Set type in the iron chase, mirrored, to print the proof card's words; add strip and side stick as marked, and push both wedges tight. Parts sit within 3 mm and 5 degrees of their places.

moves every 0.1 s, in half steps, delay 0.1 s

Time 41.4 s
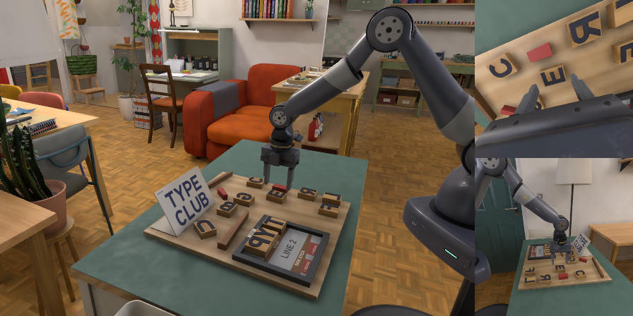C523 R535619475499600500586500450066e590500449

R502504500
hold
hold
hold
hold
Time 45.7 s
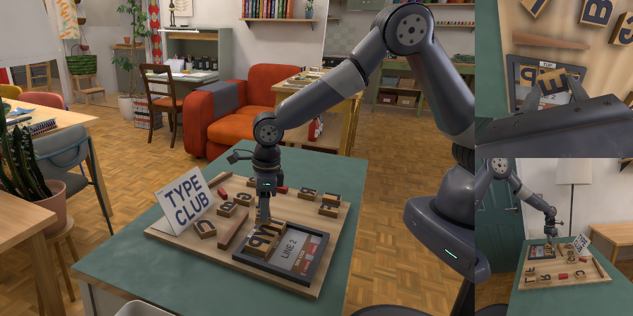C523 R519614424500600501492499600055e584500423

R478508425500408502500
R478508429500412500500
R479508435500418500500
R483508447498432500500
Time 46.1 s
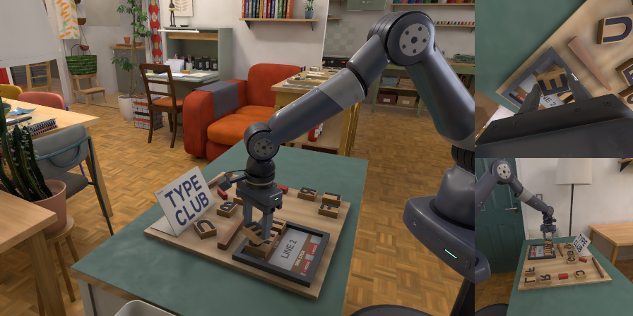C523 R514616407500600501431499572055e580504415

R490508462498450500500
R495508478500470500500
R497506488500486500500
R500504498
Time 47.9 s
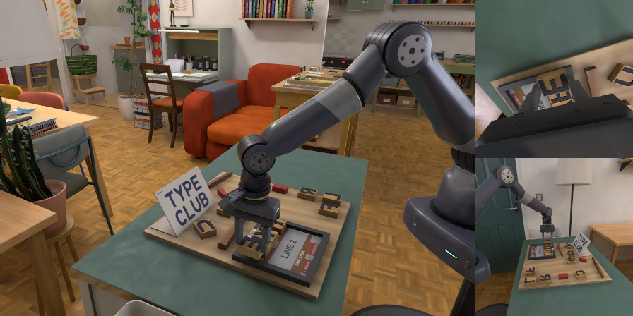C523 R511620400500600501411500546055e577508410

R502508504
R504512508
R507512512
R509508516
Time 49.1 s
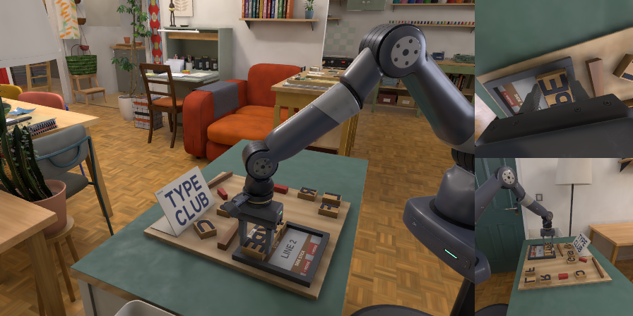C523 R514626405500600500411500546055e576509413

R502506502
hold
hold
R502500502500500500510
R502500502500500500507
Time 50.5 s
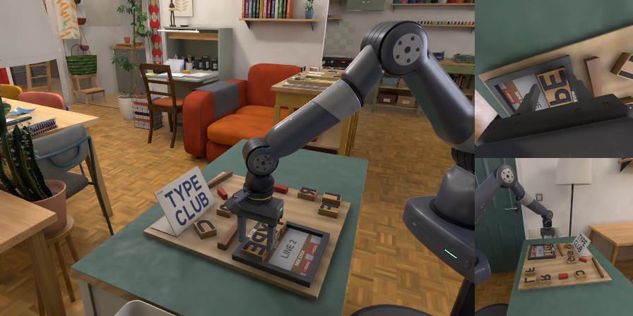C523 R514622406500600500411500546062e578507413

R506470584500496500500
R509480606500496500500
R510484620500496500500
R510486626500496500500
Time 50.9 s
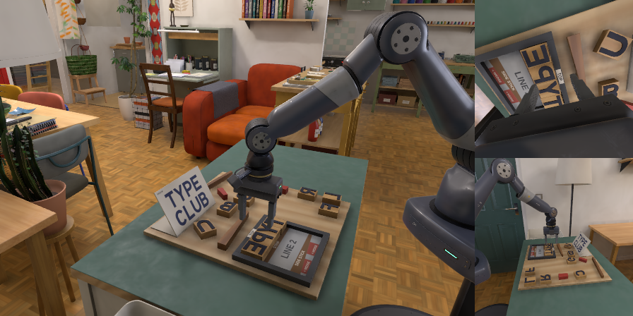C523 R515616423500600500410500544066e581503422

R508488630502496502500
R508492630502494502500
R510500628500494500500
R510504626500496500500
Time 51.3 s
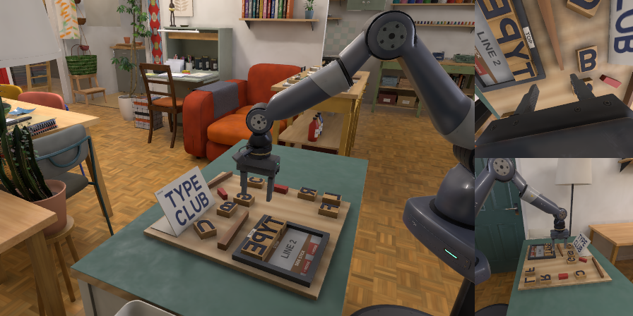C523 R517614451499600501408499540066e583503436

R510508626502496500500
R510510628502496500500
R510512620500496500500
R507512608500496500500
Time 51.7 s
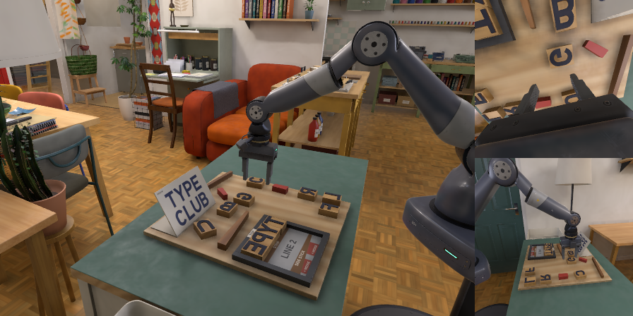C523 R519616479500600500407500537066e583509451

R506512584
R505510554502498500500
R503508528
R502508510
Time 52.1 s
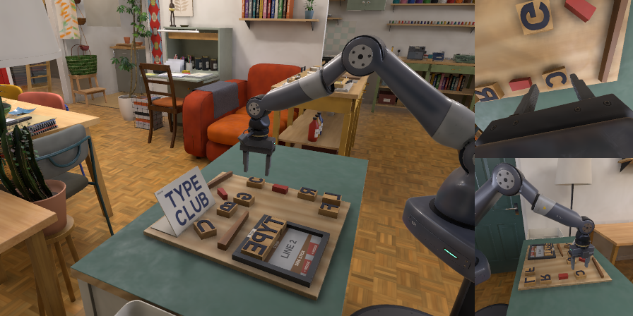C523 R520619498500600500406500535066e582516461

R502506502
hold
R502500498
hold
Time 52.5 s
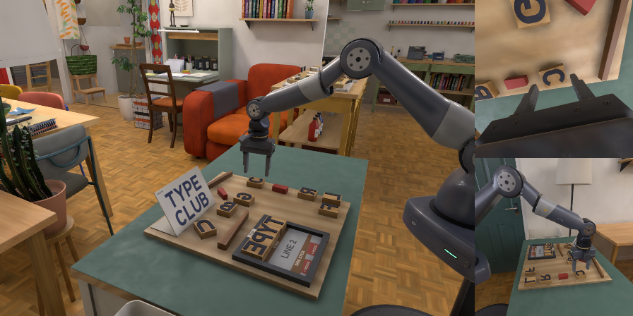C523 R520620499500600501406500535066e582517462

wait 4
R500500498
hold
hold
hold
R502506500
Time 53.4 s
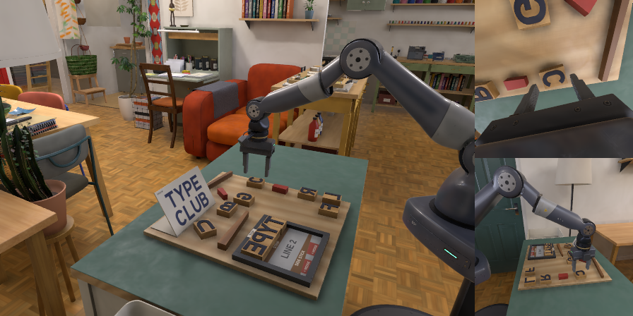C523 R520620499500600501406500535066e582517462

R502516498
R502526498
R500530500500498502500
R500526500
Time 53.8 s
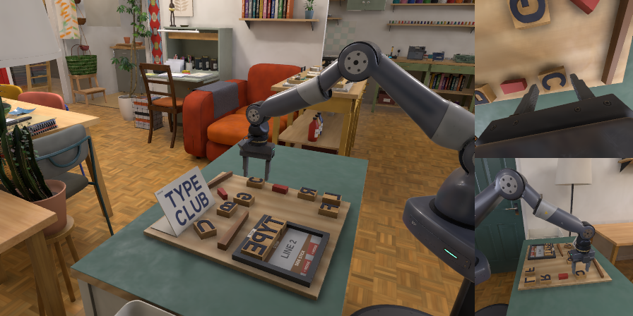C523 R520625499500600501406500535066e581519462

R502516500500500500500
hold
hold
R502498500500500500482
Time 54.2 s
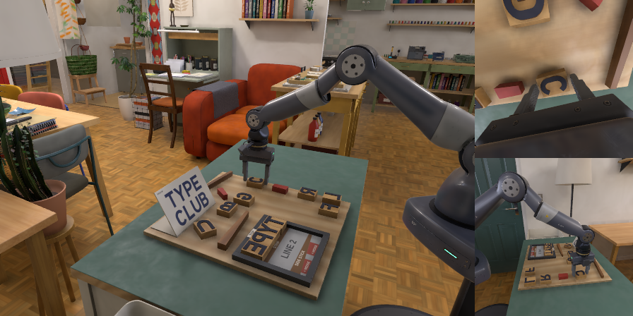C523 R520628499500600501406500534066e580521463

hold
hold
hold
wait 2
R502490498500500500490
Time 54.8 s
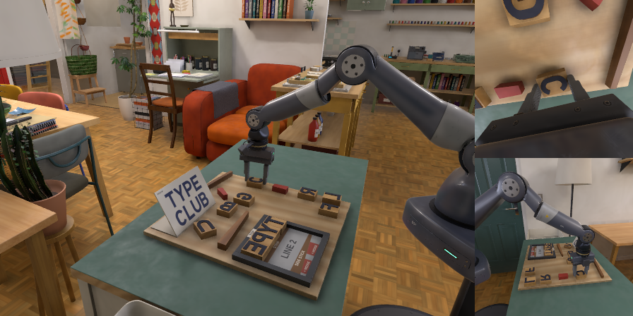C523 R520628499500600500406500534055e580521463

R502480498
R502466494500504500500
R506458490500512500500
R513456475500530500500
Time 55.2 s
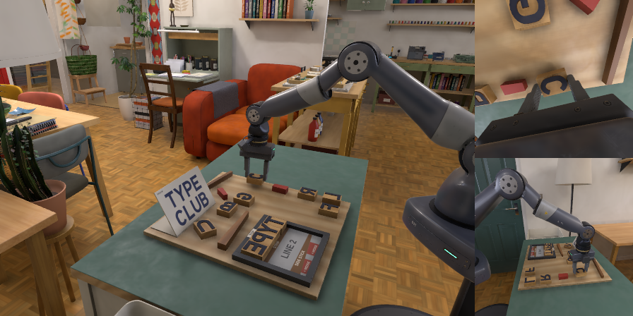C523 R520623498500600500407500537055e581519462

R518460459500548500500
R523472443500566500500
R527482431500582500500
R530488426498590500500
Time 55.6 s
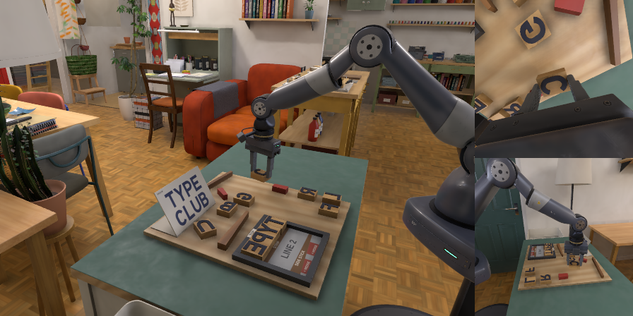C523 R524616488500600501430499571055e585510456

R532488422498594500500
R532488422500594500500
R530490422500594500500
R530492422498596500500
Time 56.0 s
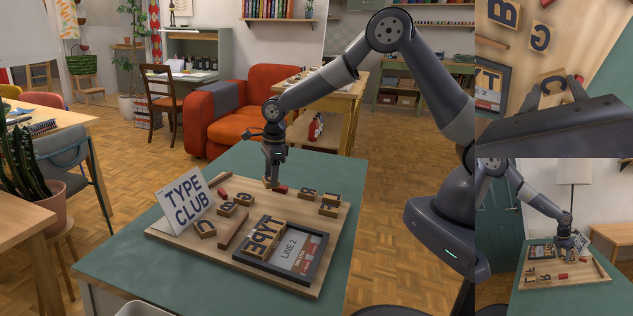C523 R530614472500600501492499600055e589500448

R532496424498594500500
R532500422500594500500
R530502424500594500500
R530504424498594500500
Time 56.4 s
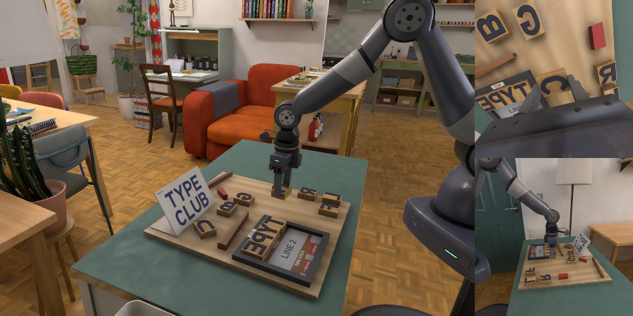C523 R537613455500600501559499581055e593494439

R532506424498596500500
R532508422500596500500
R530508424500592500500
R530508426498592500500
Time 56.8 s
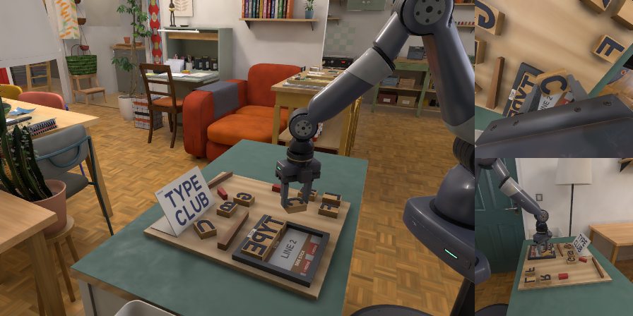C523 R544615438500600501597500523055e596490430

R529508431498588500500
R523508443500570500500
R518508457500554500500
R511508475498532500500
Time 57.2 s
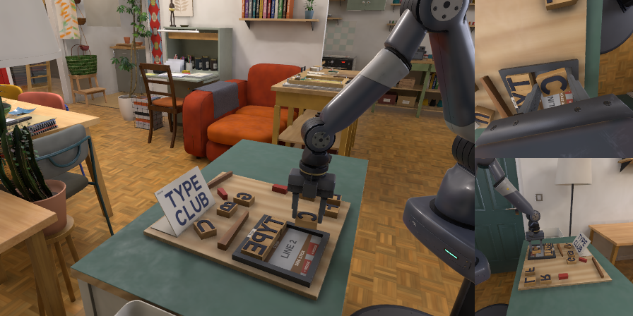C523 R549617424500600501594500465055e598489423

R506508490498516500500
R502508498
R502506500
hold
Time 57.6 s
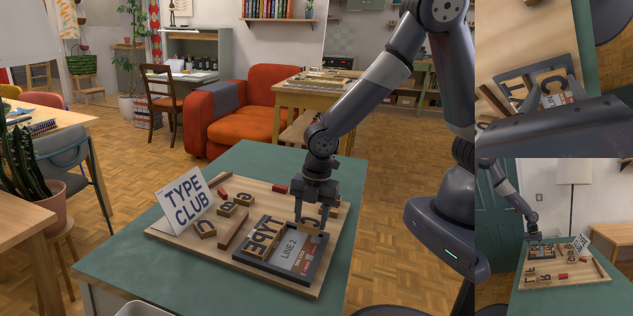C523 R550619422500600500589500454055e597489422

R500502500
hold
hold
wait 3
R500498502
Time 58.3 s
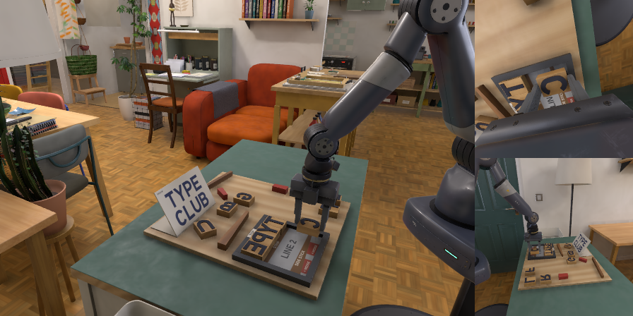C523 R550619422500600500589500455055e596490422

hold
hold
R502500502
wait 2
R500502500
R500508502
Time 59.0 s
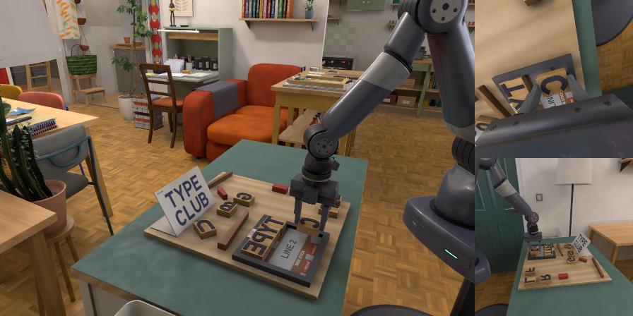C523 R550620422500600500589500455055e596490422

R500516502
R502524502500502500500
R500526502
R500524502
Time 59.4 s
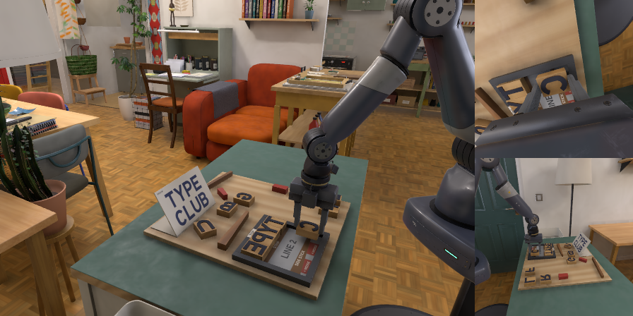C523 R550623422500600500589500454055e593492422

R502516500
R502508500
hold
hold
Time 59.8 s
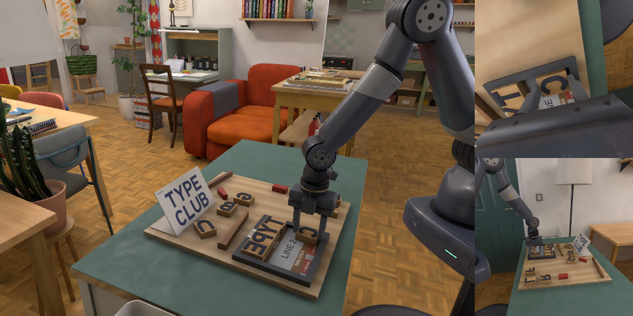C523 R550627422500600500589500454055e591494422

R500498500
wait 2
R502500502
R502500502500500500510
R502500500500500500507
hold
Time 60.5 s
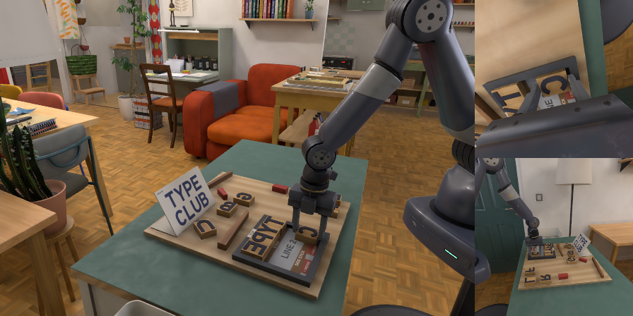C523 R550627422500600500589500454062e591494422

hold
hold
R502492502
R502484502
R504474508
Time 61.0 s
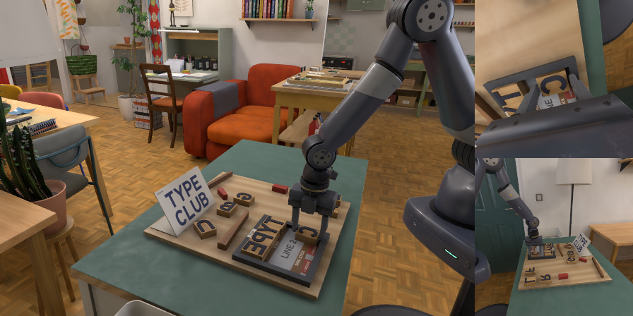C523 R550626422500600500589500454062e591493422

R511464515
R524460537500498500500
R537462560500496500504
R550470584500496500500
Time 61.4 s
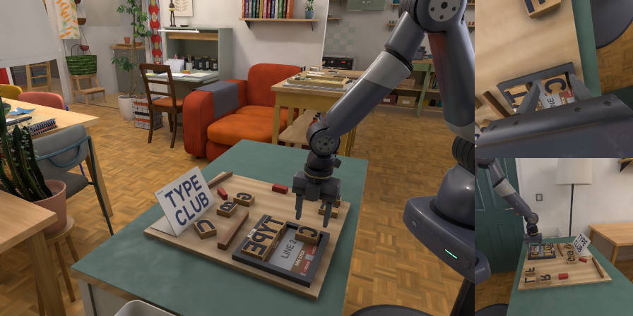C523 R554619428500600500589500455062e597489424

R561480599500496500500
R567492609502496500500
R567500609502496500500
R565506607500496500500
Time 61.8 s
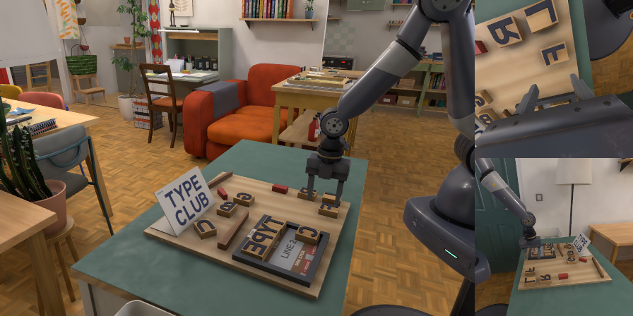C523 R567615450499600500591501458066e607484434

R559512597500496500500
R550516582
R537514558502498498500
R522512535
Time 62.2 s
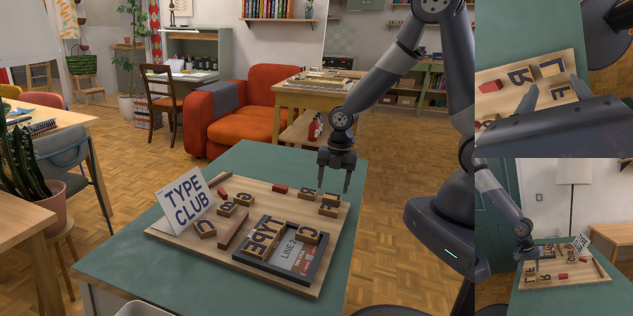C523 R578618469499600499591500460066e612484446

R509512516502498500500
R502508504
R500504500
R500502498
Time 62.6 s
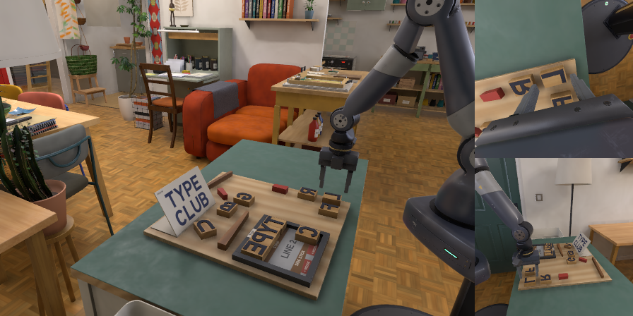C523 R580620472500600500592500461066e612486449

hold
hold
R500508500
R500518500
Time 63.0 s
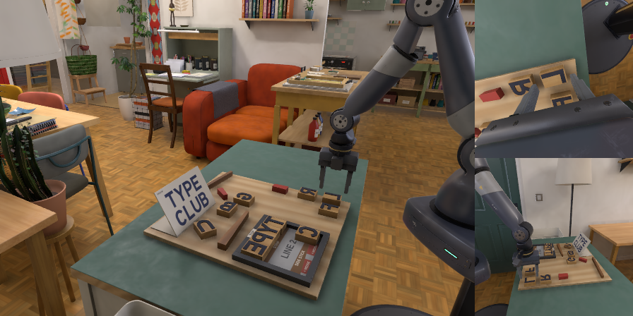C523 R580620472500600500592501461066e611486449

R500528500
R500534498
R500526498
R500516500
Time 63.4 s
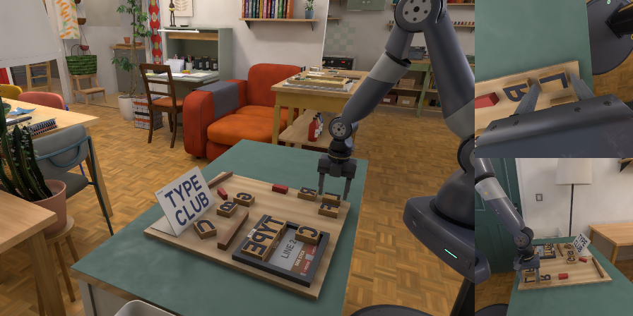C523 R580627472500600500592500461066e607489452

hold
hold
R500498500500500500482
hold
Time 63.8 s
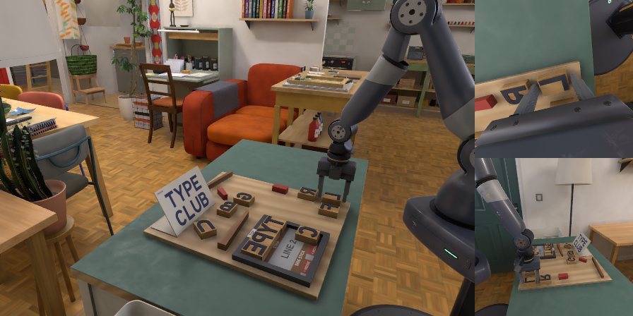C523 R580628472500600500592500461066e606491453

hold
hold
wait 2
R502492500
R502482498500500500490
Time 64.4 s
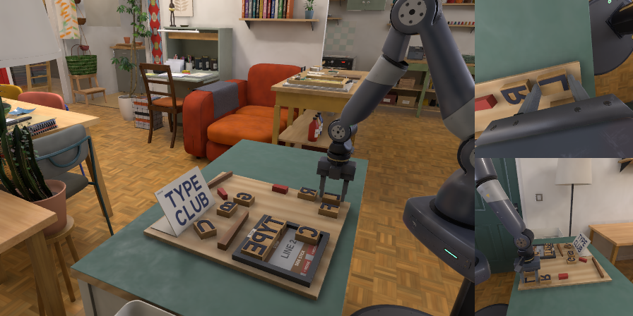C523 R580628472500600500592500461055e606491453

R498470494
R493458486
R482456469500502500500
R469458447
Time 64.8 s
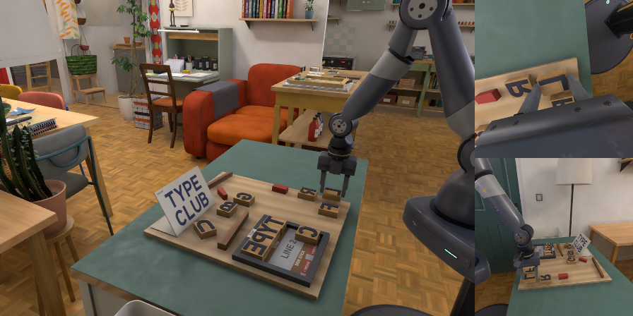C523 R579622471500600500592500461055e610487449

R456468424500502500500
R445478407
R439486397498504500500
R437492393498504500500
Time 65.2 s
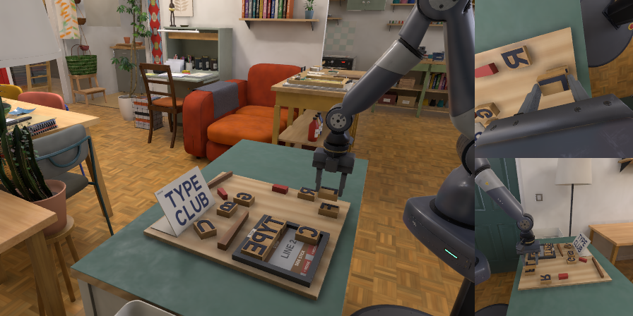C523 R570615455500600501591501459055e610483438

R437500393498504500500
R437506393
R439512397498504502500
R443514403
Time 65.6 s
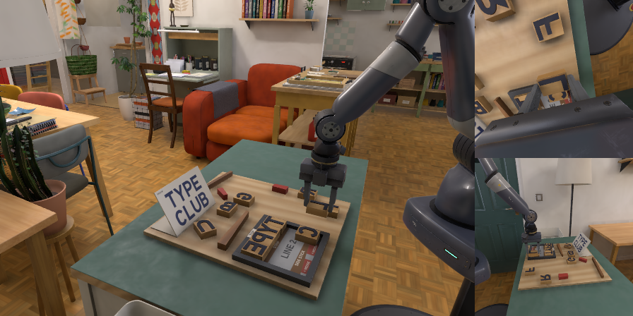C523 R556614432500600501590500457055e603485426

R456512422500502500500
R467512444500502500500
R480512469
R491510486
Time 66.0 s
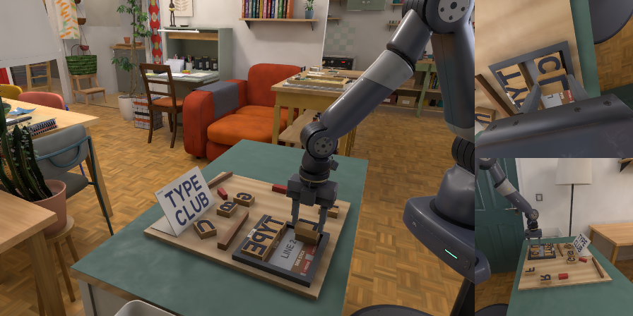C523 R546617415500600501589500455055e596490418

R498506496
R500504500
R502504502
hold
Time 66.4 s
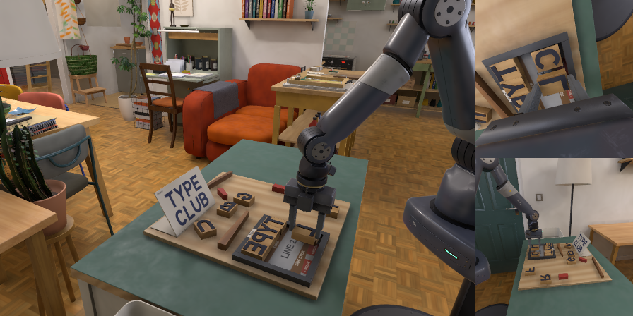C523 R545619413500600501589500455055e594491417

hold
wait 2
R500504500
R500510500
R500518500
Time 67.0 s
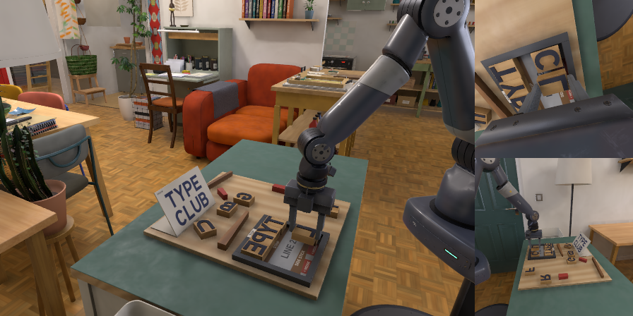C523 R545620413500600500589500455055e594491417

R500524500
R500524500
R500522500
R502516502
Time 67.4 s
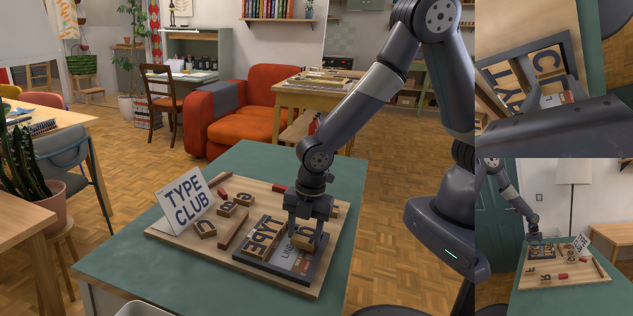C523 R545625413500600501589500455055e590494416

R502508502
hold
hold
R502502500500500500510
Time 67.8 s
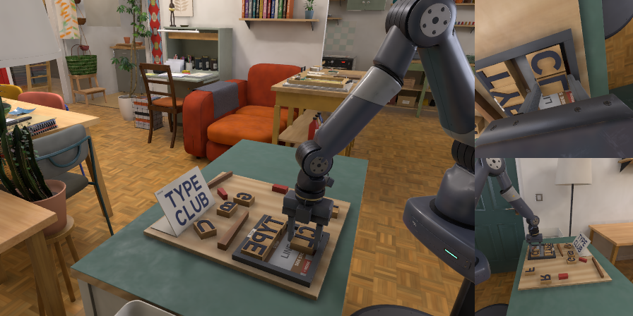C523 R545627413500600500589500455055e589496416

R502502500500500500507
hold
hold
R500494500
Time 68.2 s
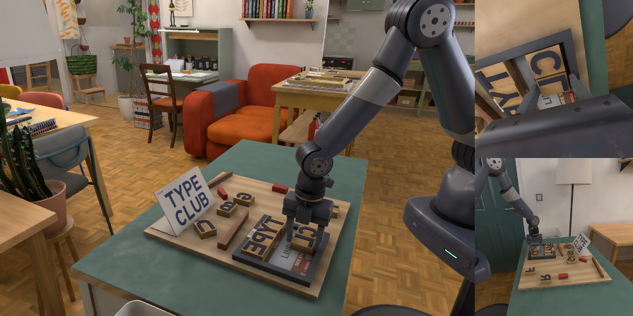C523 R545627413500600500589500455062e588496416

R500486502
R496476502500502500500
R490466504500504500500
R472460509500508500500
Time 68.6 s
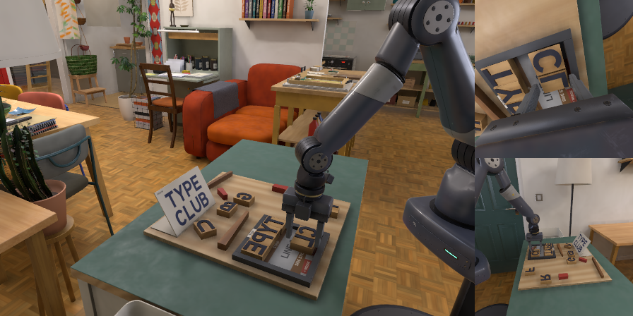C523 R544624413500600500589500454062e590494416

R449462515500514500500
R423468522500522500504
R401476527500528500500
R389486529500530500500
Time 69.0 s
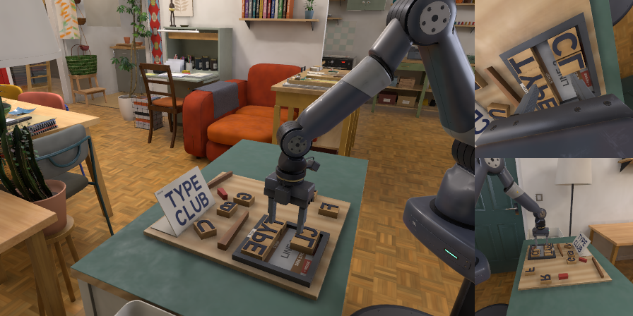C523 R530616416500600500582500442066e590495418

R383492532500530502500
R384498534500532502500
R385504532500532502500
R387510532500530502500
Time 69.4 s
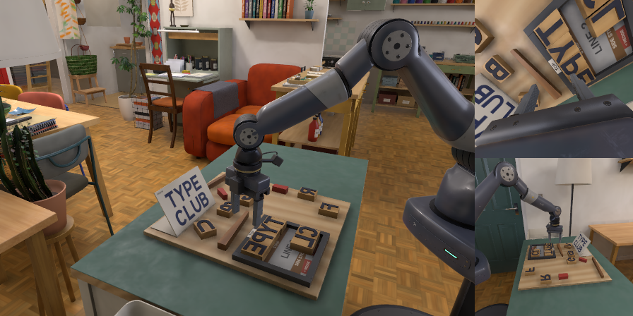C523 R505615423500600500566500425066e578507422

R397512527500528502500
R417512522500524502500
R441512517500516502500
R464510510500508502500
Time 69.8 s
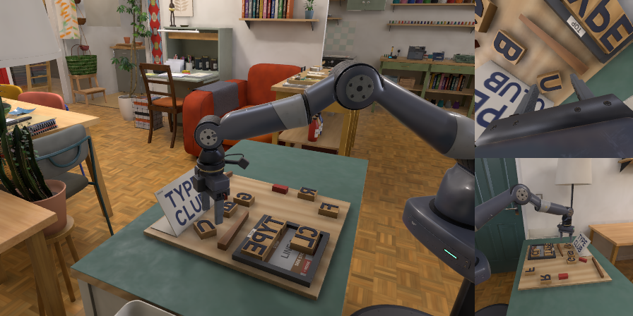C523 R485618428500600500550500413066e565528425

R484508505
R496506500
hold
R502502500
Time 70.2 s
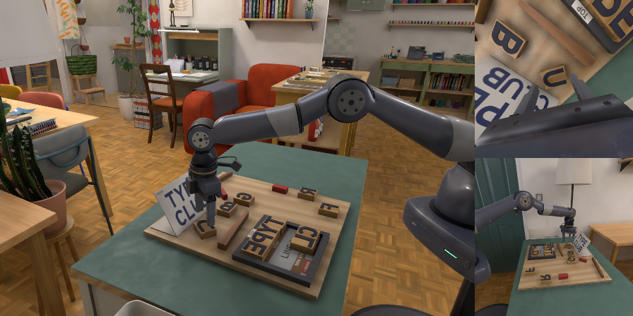C523 R481620429500600500548500412066e562535426

hold
hold
hold
R500506500
R500516500
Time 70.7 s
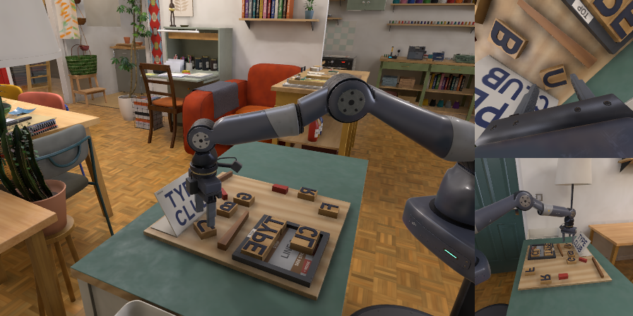C523 R481621429500600500548500412066e562535426

R502526498
R502530498
R500526500
R500514502
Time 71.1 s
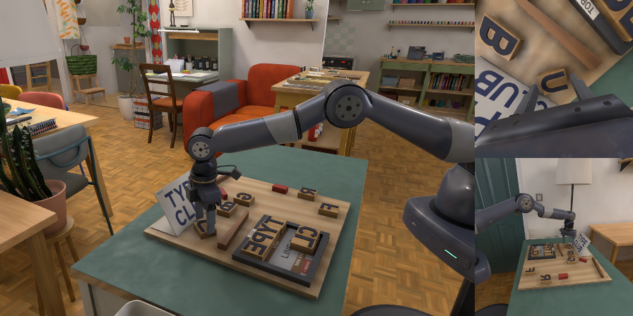C523 R481627429500600500548500412066e561539426

R502504500
R502500500
hold
R502498500500500500482
hold
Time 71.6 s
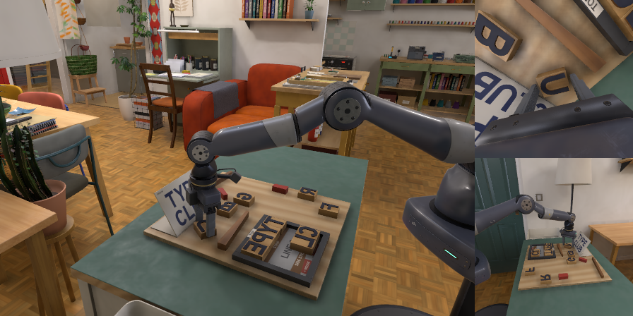C523 R481628429500600500548500412066e561540426

hold
hold
hold
hold
R502490502
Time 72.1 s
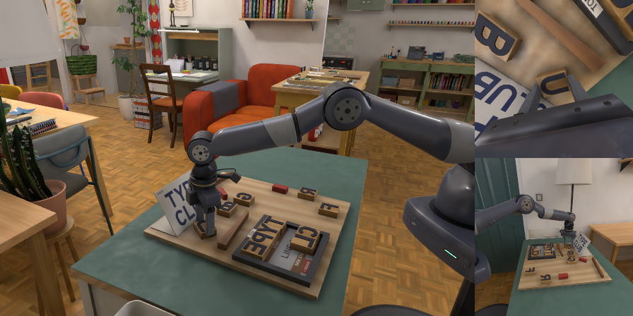C523 R481628429500600500548500412055e561540426

R502480500500500500490
R504466500500496500500
R510456498500486500500
R520456493500468500500
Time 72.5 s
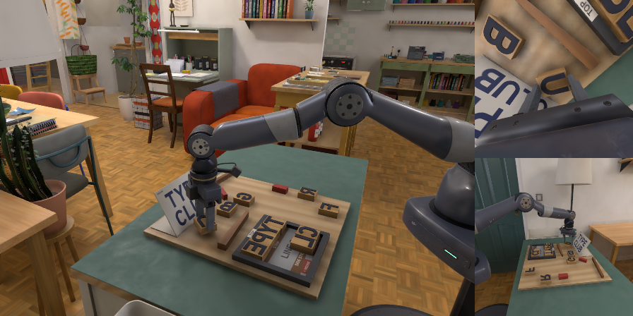C523 R481623429500600500550500414055e562538425

R529462487500450500500
R539474482500432500500
R547484480500416500500
R553490477500408500500
